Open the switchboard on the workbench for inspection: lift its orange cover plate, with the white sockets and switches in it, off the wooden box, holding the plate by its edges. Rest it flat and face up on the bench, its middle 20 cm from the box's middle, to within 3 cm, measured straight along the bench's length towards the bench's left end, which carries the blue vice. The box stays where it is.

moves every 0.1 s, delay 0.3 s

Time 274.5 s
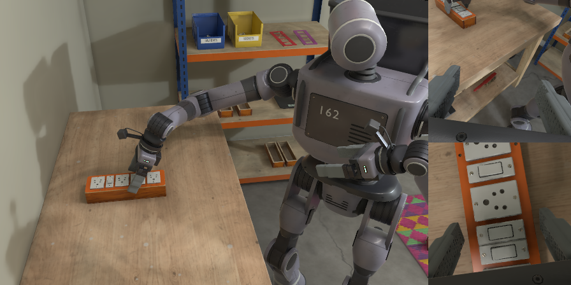C533 R434698501453588493485500599088e486667570 L571646457434547558567501575094e649680423

R500500500500500500494
hold
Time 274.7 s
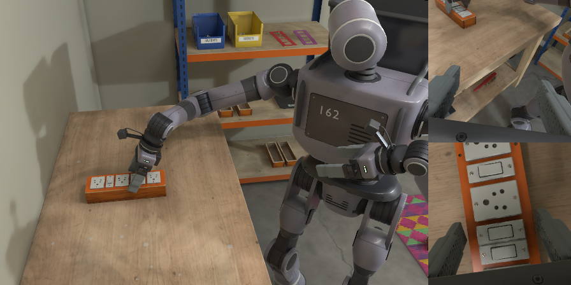C533 R434698501453588493485500599082e486667570 L571646457434547558567501575094e649680423

hold
R500498500
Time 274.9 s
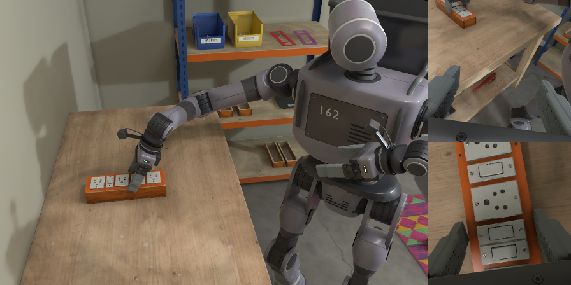C533 R434698501453588493485500599080e486668570 L571646457434547558567501575094e649680423

R500495500500500500494
R500491500
R500487500
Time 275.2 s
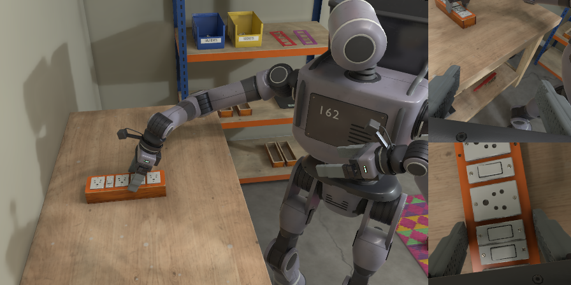C533 R434698501453588493485500599080e486668570 L571647457434547558567501575094e649680423

R500484500
R500484500
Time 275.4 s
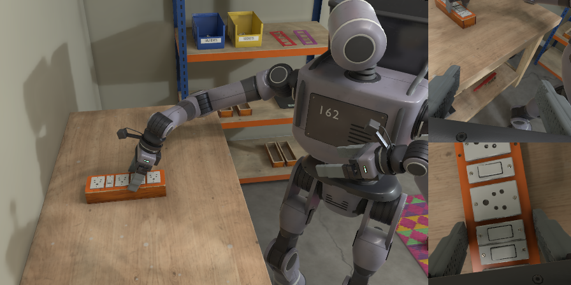C533 R434697501453588493485500599080e486667570 L571647457434547558567501575094e649680423

R500487500
R500492500
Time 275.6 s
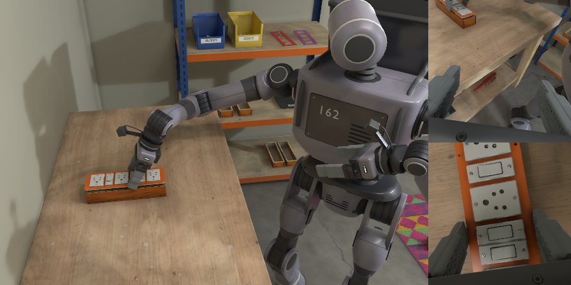C533 R434695501453588493485500599080e486666569 L571647457434547558567501575094e649680423

R500495500
hold
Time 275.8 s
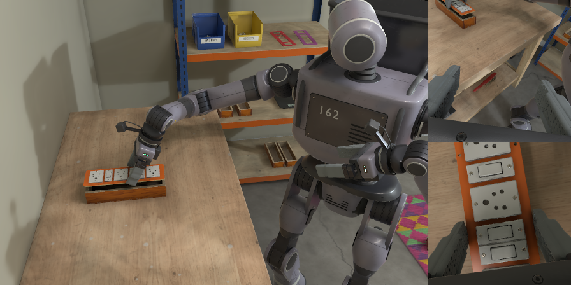C533 R434691501453588493485500599080e485665569 L571646457434547558567501575094e649680423

hold
hold
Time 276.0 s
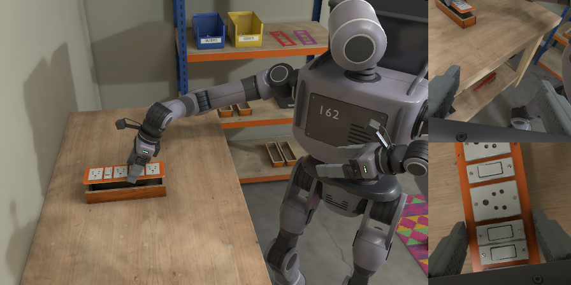C533 R434690501453588493485500599080e485665568 L571646457434547558567501575094e649680423

R501500495
R502500489
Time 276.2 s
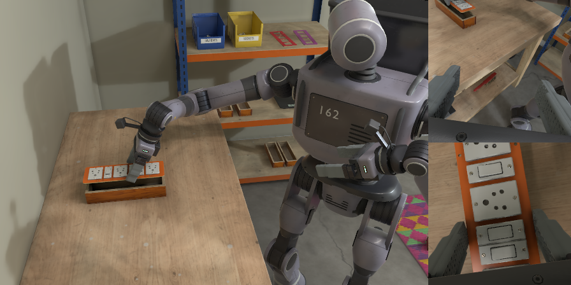C533 R434689501453588493485500599080e485665568 L571646457434547558567501575094e649680423

R503499481
R505499472
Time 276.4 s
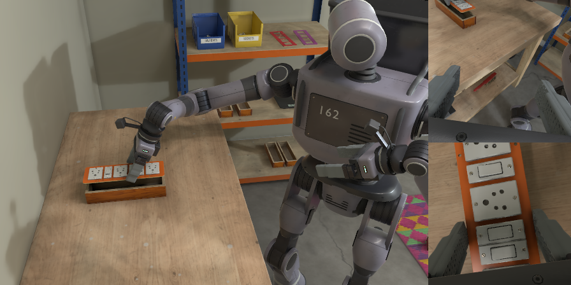C533 R434689501453588493485500599080e485665568 L571646457434547558567501575094e649680423

R507500461
R508500454e501496460
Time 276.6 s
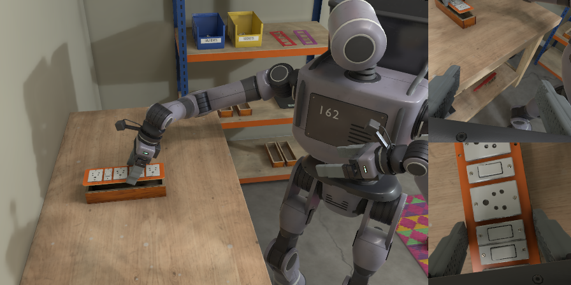C533 R434689498453588493485500599080e485665566 L571647457434547558567501575094e649680423

R509500451e501489459
R509501450e504487458
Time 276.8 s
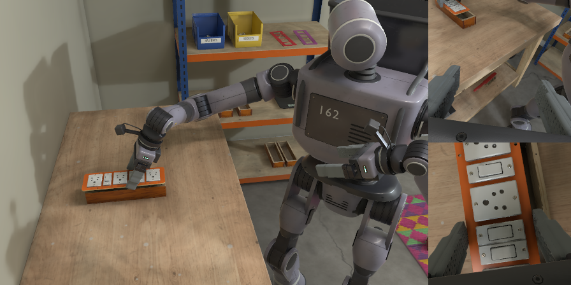C533 R435689491453588493485500599080e485666560 L571646457434547558567501575094e649680423

R508505450
R508509453
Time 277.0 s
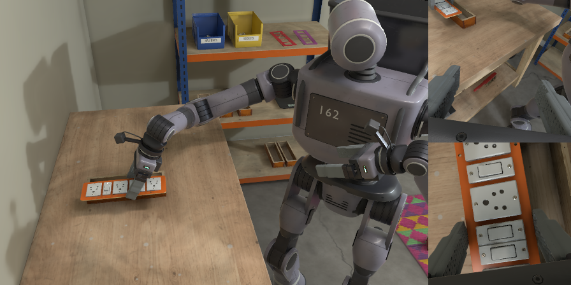C533 R437689480453588493485500599080e485665551 L571647457434547558567501575094e649680423

R508516461e513495466
R506522470e511496475
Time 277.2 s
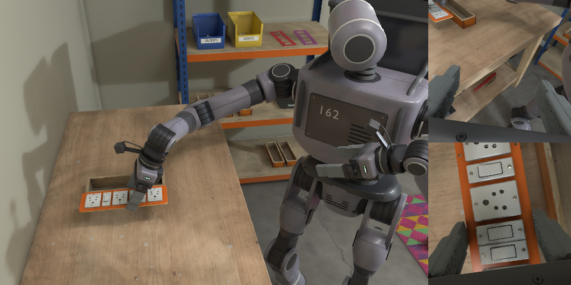C533 R439690469453588493485500599080e486662541 L571646457434547558567502575094e649680423

R503524482
R502523492
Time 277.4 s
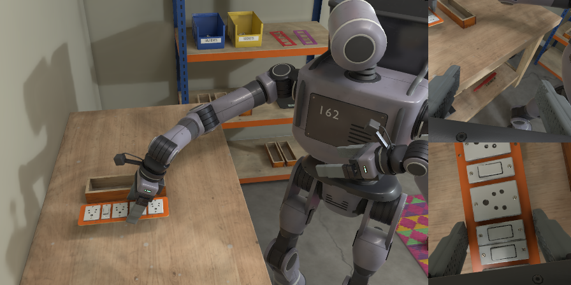C533 R441692459453588493485500599080e489661531 L571647457434547558567501575094e649680423

R501519498
R500514500
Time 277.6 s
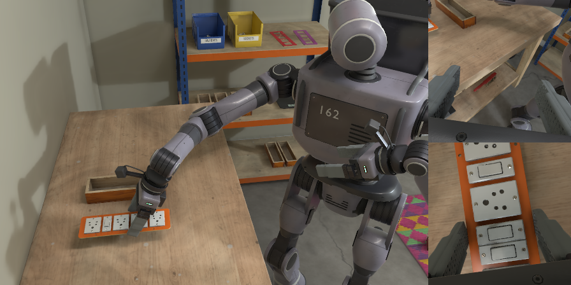C533 R442697453453588493485500599080e492659525 L571647457434547558567502575094e649680423

R500509500
R500505500
